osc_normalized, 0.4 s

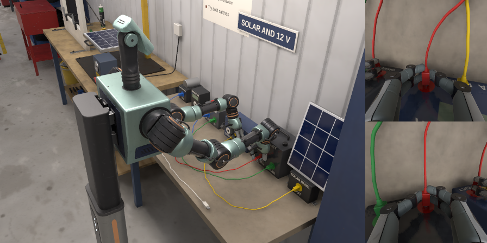R 644 -69 918, 8 31 -95, -3 95 31, 8, tips 0 -14 144, 12 8 145, -12 12 146. L 641 81 918, 7 -31 -95, 5 95 -30, 8, tips 0 13 144, 12 -10 146, -12 -13 146. Base. Camera -334 -1079 1964, 41 75 -52, 87 -49 -1

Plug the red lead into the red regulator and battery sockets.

[0.036, 0.000, -0.004, 0.000, 0.000, 0.000, 1.00, 0.000, 0.000, 0.000, 0.000, 0.000, 0.000, 0.000, 0.000, 0.000, 0.040, 0.002, 0.002, 0.000, 0.000, 0.000, 1.00, 0.000, 0.000, 0.000, 0.000, 0.000, 0.000, 0.000, 0.000, 0.000, 0.000, 0.000, 0.000]
